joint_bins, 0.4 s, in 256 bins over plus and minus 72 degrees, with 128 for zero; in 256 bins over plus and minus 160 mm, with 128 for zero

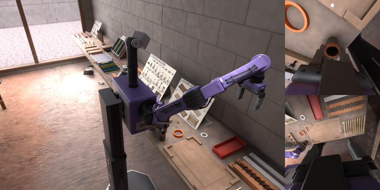R joints 159 42 26 60 79 138 124, 485 -472 557, 0 0 -100, 0 -100 0, 94. L joints 48 18 91 118 -90 -120 69, 267 -25 69, 0 0 -100, -92 -38 0, 50. Torso joints 811. Base. Camera -355 -1025 1131, 35 77 -52, 91 -42 -1

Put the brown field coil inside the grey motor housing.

128 128 128 128 128 128 128 255 134 128 130 132 137 124 133 109 128 128 128 128
